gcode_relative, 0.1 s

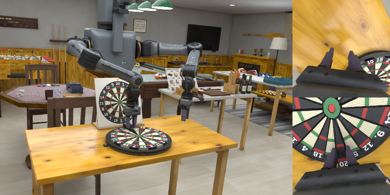R 359 7 55, -2 1 -100, -1 -100 -1, 31. L 468 317 111, 0 0 -100, 59 -81 0, 47. Base. Camera 1705 -656 586, -85 48 -23, 47 88 7

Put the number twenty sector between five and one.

T1 G91 G1 X3.7 Y0.0 Z-1.5 A0.0 B0.0 C0.0 S27.4
